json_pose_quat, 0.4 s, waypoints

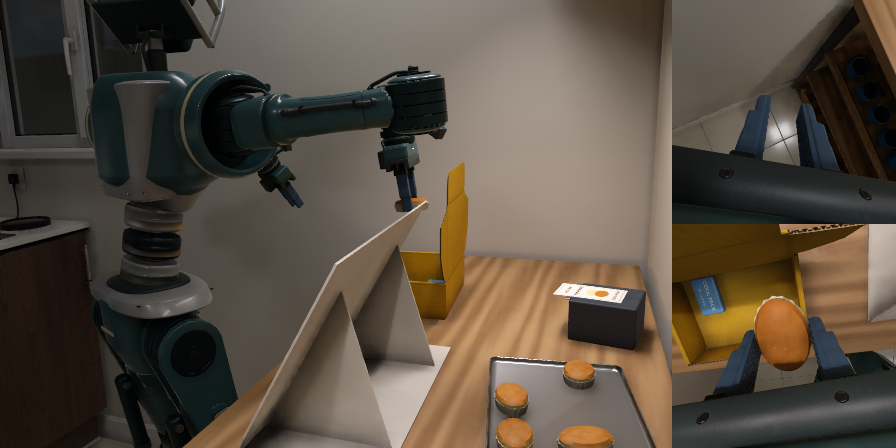R 399 -303 232, 8 -14 -99, -86 -50 0, 45. L 509 221 169, 57 -9 -82, -15 -99 0, 26. Base. Camera -491 -1094 431, 64 74 -20, 75 -66 -4
{"right": {"position": [0.399, -0.303, 0.232], "rotation": [0.040, 0.864, -0.497, 0.068], "gripper": 0.045}, "left": {"position": [0.509, 0.221, 0.169], "rotation": [0.025, 0.950, -0.073, 0.303], "gripper": 0.026}, "base": [0.000, 0.000, 0.000]}

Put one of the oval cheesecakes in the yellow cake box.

{"right": {"position": [0.489, -0.279, 0.130], "rotation": [0.046, 0.856, -0.508, 0.084], "gripper": 0.043}}
